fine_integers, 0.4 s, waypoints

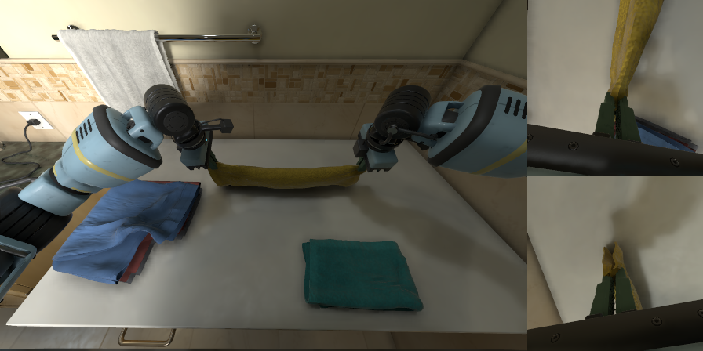R 587 -284 916, 33 -15 -93, -94 0 -34, 4. L 593 146 918, 33 -14 -93, -94 -1 -33, 4. Base. Head 0 46. Camera 212 0 1261, 70 0 -72, 0 -100 0
58740,-28387,91649,-20680,21228,-5241,430,59284,14566,91756,-20708,21089,-5019,421,0,0,0,11,7977

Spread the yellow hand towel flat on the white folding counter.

56361,-28368,90544,-20477,21080,-5501,0,56871,14585,90653,-20531,20950,-5263,0,-12,2,0,7,7977
